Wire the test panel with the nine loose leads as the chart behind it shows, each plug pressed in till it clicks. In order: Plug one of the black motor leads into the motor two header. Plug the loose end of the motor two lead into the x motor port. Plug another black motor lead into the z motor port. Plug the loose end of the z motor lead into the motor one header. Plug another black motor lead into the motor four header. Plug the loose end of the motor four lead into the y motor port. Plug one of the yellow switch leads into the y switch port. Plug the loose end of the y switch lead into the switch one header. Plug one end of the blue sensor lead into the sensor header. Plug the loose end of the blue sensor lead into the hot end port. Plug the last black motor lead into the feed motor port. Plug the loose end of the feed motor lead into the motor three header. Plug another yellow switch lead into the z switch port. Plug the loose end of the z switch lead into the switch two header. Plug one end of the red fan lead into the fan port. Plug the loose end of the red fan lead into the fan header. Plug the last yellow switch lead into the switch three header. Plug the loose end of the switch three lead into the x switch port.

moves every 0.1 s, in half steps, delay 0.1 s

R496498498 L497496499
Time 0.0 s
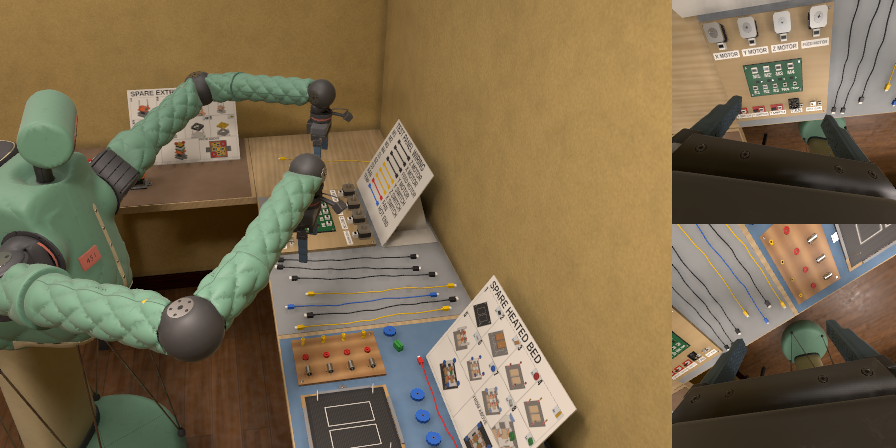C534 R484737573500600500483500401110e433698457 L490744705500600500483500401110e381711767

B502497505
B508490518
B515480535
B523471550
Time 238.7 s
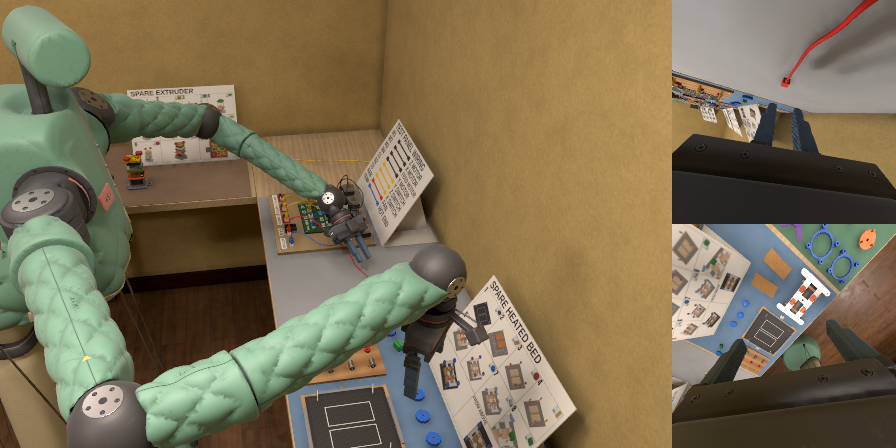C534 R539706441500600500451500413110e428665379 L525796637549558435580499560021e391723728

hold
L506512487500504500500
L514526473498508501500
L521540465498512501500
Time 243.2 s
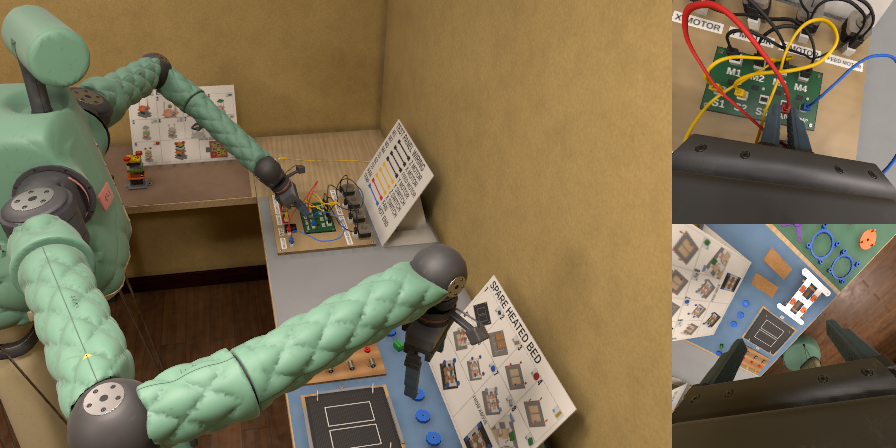C534 R539706441500600500451500413110e429665379 L478798703557581510518500402010e349689749

hold
hold
hold
L500500500
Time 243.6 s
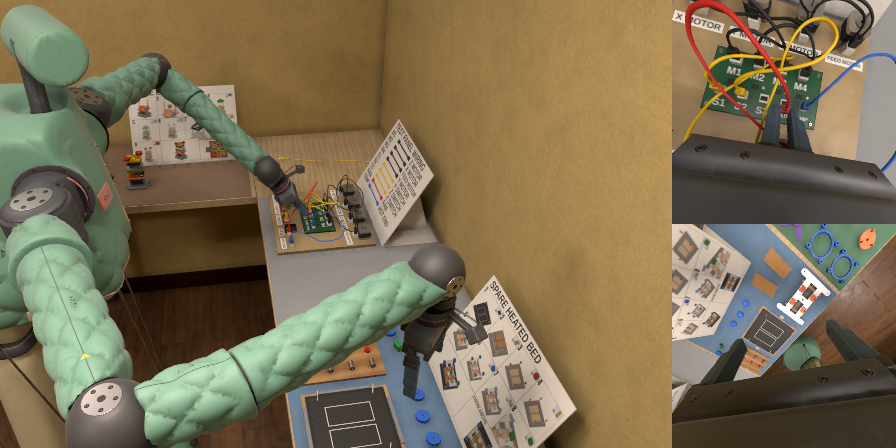C534 R539706441500600500451500413110e429665379 L477797703557581511518500402010e349689749

L500498500
L500498500
hold
hold
hold
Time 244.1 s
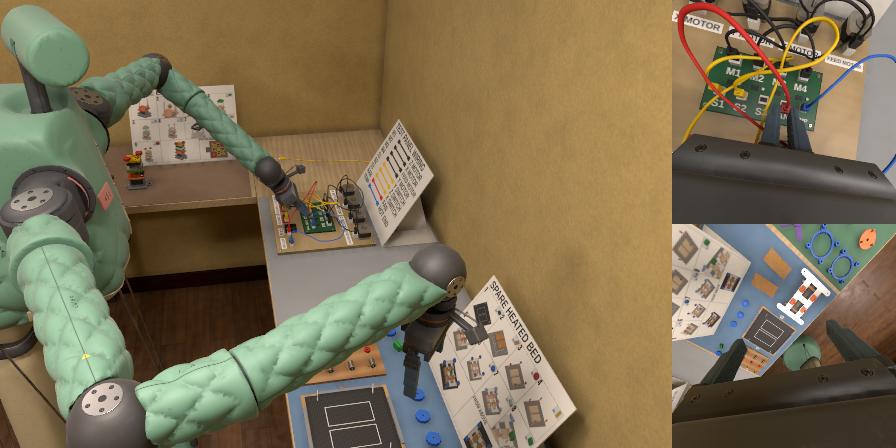C534 R539706441500600500451500413110e429665379 L478797703557582511518500402010e349689749

L510502501500502500500e526504496
L520508502e535506496
L514512501
L505514501
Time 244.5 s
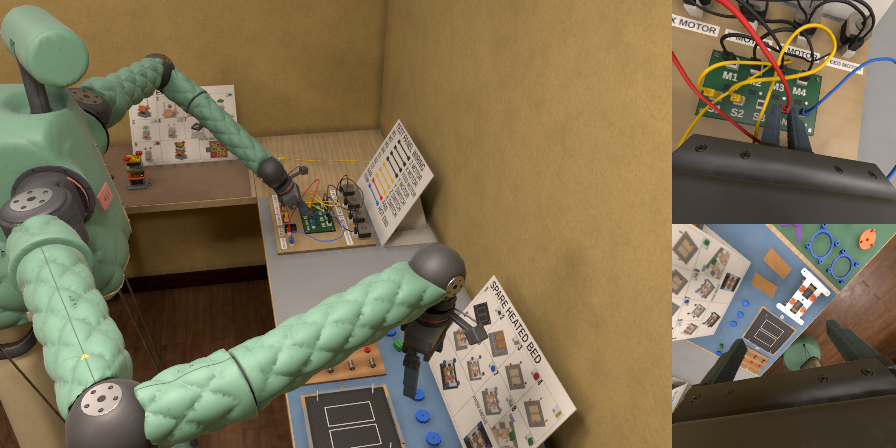C534 R539706441500600500451500413110e429665379 L481799703557582510518500402010e352689749

L498514501
L496512500
L494508506
L495510508
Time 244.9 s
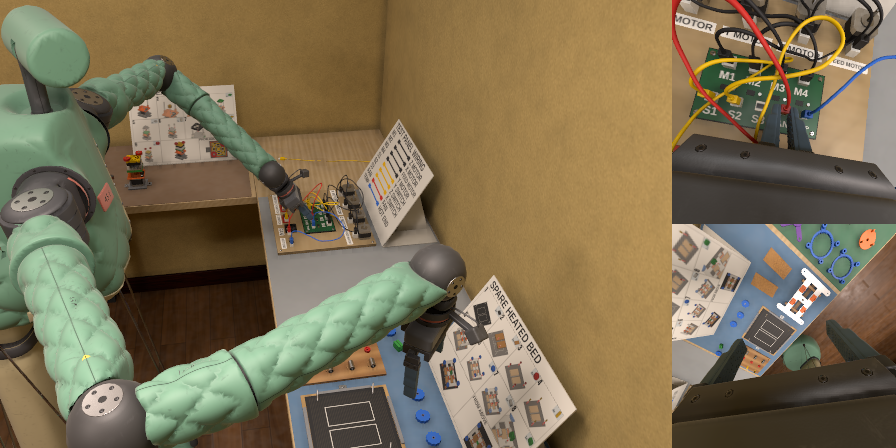C534 R539706441500600500451500413110e428665379 L481801703558581510518500402010e353691748

L495512499
L497512490
L495512496
L493514504
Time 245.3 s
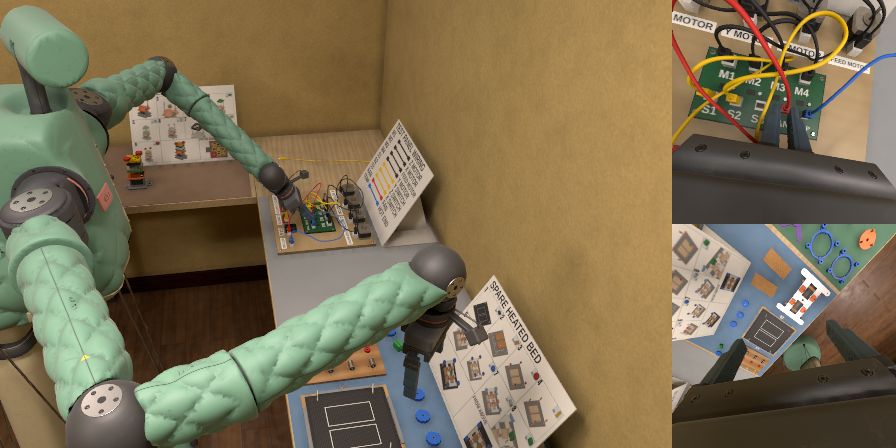C534 R539706441500600500451500413110e429665379 L481802703558581512518501402010e353692748

L493516504
L493516500
hold
L495514499
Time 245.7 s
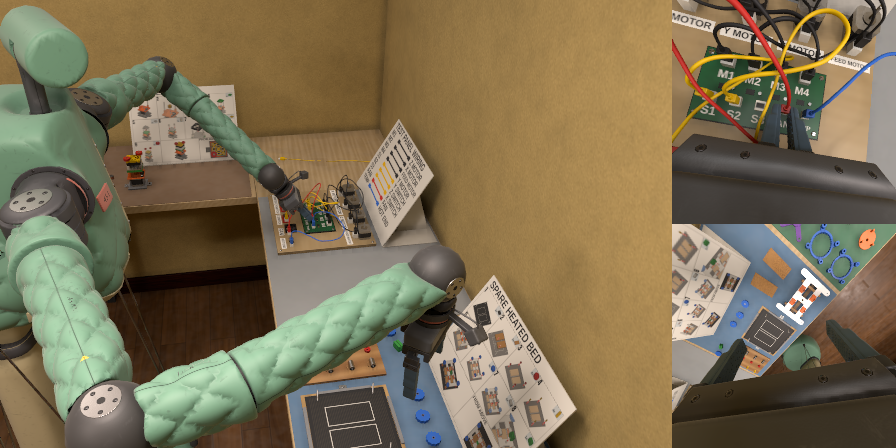C534 R539706440500600500451500413110e429665379 L481803704559580511518500402010e353692748

L495506499
L496498500
L497494499
hold
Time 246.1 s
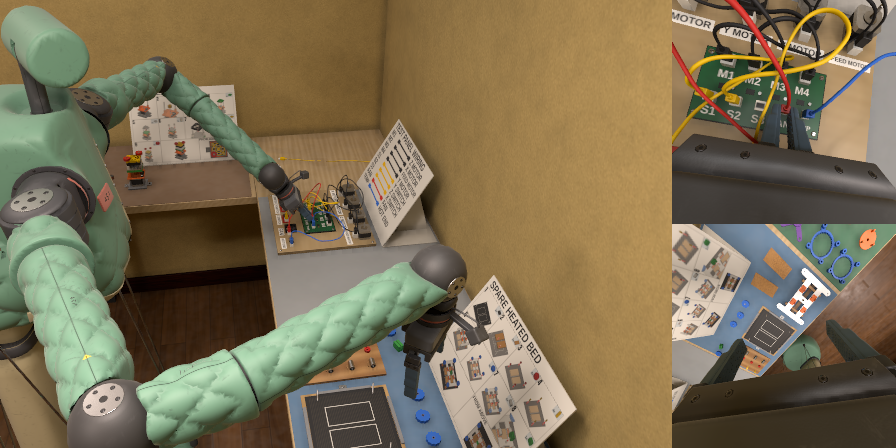C534 R539706441500600500451500413110e429665379 L481803704557581510518500402010e353692748

hold
hold
L497496499
hold
hold
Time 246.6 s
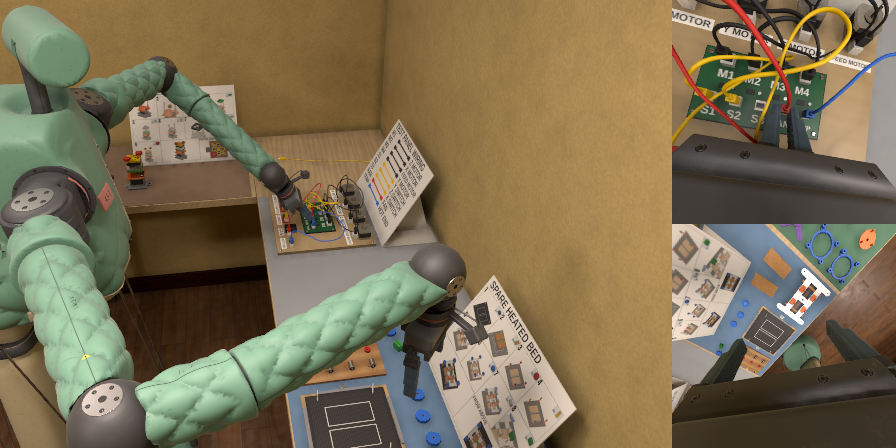C534 R539706441500600500451500413110e428665379 L481803704557582510518500402010e353692748

hold
L497496499500500500511
hold
hold
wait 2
